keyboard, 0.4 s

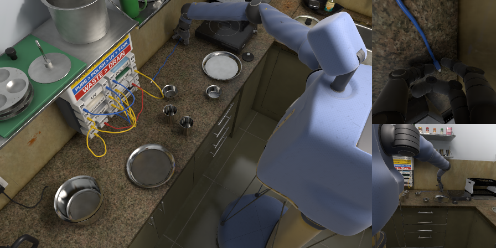R -24 1486 1679, -8 89 45, -57 -42 71, 0, tips 0 -9 168, 15 25 178, -15 -25 119. Base. Camera 1502, 0 83 55, 100 0 0

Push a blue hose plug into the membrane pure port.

> thumb 0 1 -5 index 0 -11 -2
